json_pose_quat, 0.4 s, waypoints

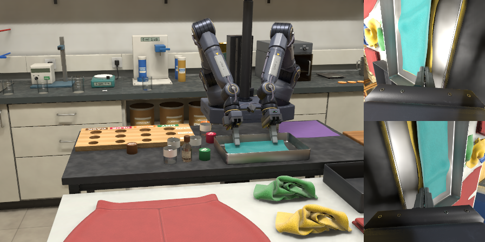R 580 -219 28, 58 -1 -82, 82 -1 58, 2. L 581 -60 30, 57 -1 -82, -82 1 -57, 2. Base. Camera 2007 -649 550, -95 14 -28, 14 99 -1
{"right": {"position": [0.580, -0.219, 0.028], "rotation": [0.214, 0.679, 0.670, 0.213], "gripper": 0.002}, "left": {"position": [0.581, -0.060, 0.030], "rotation": [0.210, -0.670, 0.679, -0.215], "gripper": 0.002}, "base": [0.000, 0.000, 0.000]}

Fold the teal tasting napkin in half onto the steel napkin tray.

{"right": {"position": [0.580, -0.219, 0.029], "gripper": 0.018}, "left": {"rotation": [0.210, -0.670, 0.678, -0.216], "gripper": 0.018}}
